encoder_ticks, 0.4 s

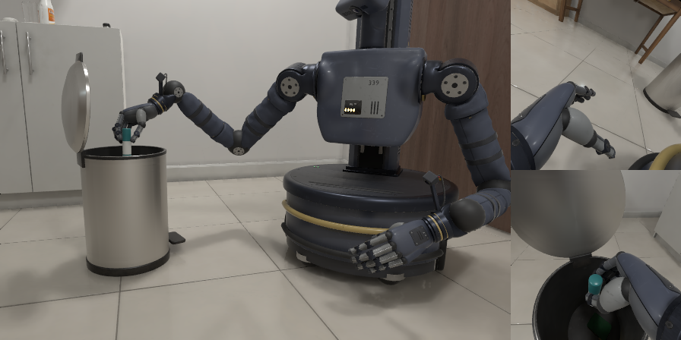R joints -18 44 58 111 48 -74 51, 402 -629 384, 57 21 -79, 44 -89 8, 21, tips 15 27 125, 21 62 126, 4 64 125, -12 56 122, -28 58 109. L joints -14 24 -8 113 75 -52 8, 378 82 176, -19 -84 -51, -98 22 1, 96, tips 15 12 123, 21 -106 124, 4 -106 125, -13 -107 122, -28 -104 102. Torso joints 57. Camera 1218 230 506, -87 -45 -19, -46 89 1
1839,2554,2708,3312,2600,1206,2630,21,15,27,125,21,62,126,4,64,125,-12,56,122,-28,58,109,1886,2320,1954,3337,2905,1451,2139,96,15,12,123,21,-106,124,4,-106,125,-13,-107,122,-28,-104,102,57

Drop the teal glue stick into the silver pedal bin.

1832,2596,2738,3330,2620,1166,2643,47,15,12,125,21,80,126,4,79,125,-13,75,122,-28,80,110,1886,2319,1954,3335,2906,1452,2137,96,15,12,123,21,-106,124,4,-106,125,-13,-107,122,-28,-104,102,58
